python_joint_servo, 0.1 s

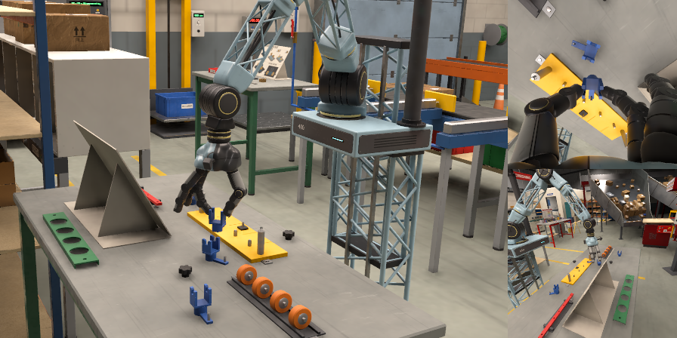R joints -40 38 -20 111 23 34 50, 626 259 120, 1 1 -100, 71 -71 0, 31, tips 0 -28 176, 30 98 175, 0 26 178, -30 98 175. Torso joints 607. Base. Camera 1297 1668 645, -47 -85 -26, -88 47 3
arm.servo_j([-0.698, 0.671, -0.347, 1.930, 0.403, 0.594, 0.873])
arm.gripper.move(0.031)
arm.move_thumb(0.000, -0.028, 0.176)
arm.move_index(0.030, 0.098, 0.175)
arm.move_middle(0.000, 0.026, 0.178)
arm.move_ring(-0.030, 0.098, 0.175)
torso.move(0.607)
base.move(0.000, 0.000, 0.000)

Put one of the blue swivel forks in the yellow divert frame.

arm.servo_j([-0.846, 0.648, -0.459, 2.001, 0.496, 0.595, 1.241])
arm.gripper.move(0.016)
arm.move_thumb(0.000, -0.014, 0.171)
arm.move_index(0.030, 0.095, 0.176)
arm.move_middle(0.000, 0.005, 0.171)
arm.move_ring(-0.030, 0.095, 0.176)
